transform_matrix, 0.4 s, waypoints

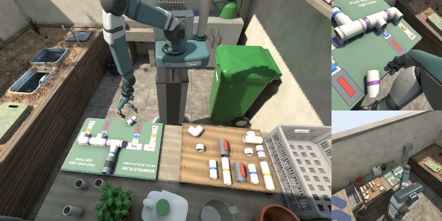R 305 -285 966, 16 35 -92, 13 -93 -34, 77, tips 15 1 124, 23 93 126, 7 93 125. Base. Camera 877 -55 1732, -61 0 -79, 2 100 -2
matrix: 0.979 0.128 0.156 0.305 0.066 -0.933 0.353 -0.285 0.191 -0.335 -0.922 0.966; gripper: 0.077; thumb: 0.015 0.001 0.124; index: 0.023 0.093 0.126; middle: 0.007 0.093 0.125
base: 0.000 0.000 0.000

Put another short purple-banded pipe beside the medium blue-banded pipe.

matrix: 0.835 -0.417 0.359 0.291 -0.547 -0.700 0.459 -0.289 0.059 -0.580 -0.813 0.964; gripper: 0.076; thumb: 0.015 0.001 0.125; index: 0.024 0.093 0.126
